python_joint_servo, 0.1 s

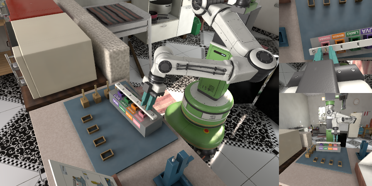R joints -74 72 97 120 -58 -80 -44, 739 60 134, 32 -2 -95, -7 -100 0, 24. Torso joints 476. Base. Camera 1174 464 724, -52 -54 -66, -74 68 3
arm.servo_j([-1.285, 1.253, 1.700, 2.100, -1.009, -1.389, -0.771])
arm.gripper.move(0.024)
torso.move(0.476)
base.move(0.000, 0.000, 0.000)

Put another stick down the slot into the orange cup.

arm.servo_j([-1.284, 1.256, 1.695, 2.102, -1.014, -1.393, -0.772])
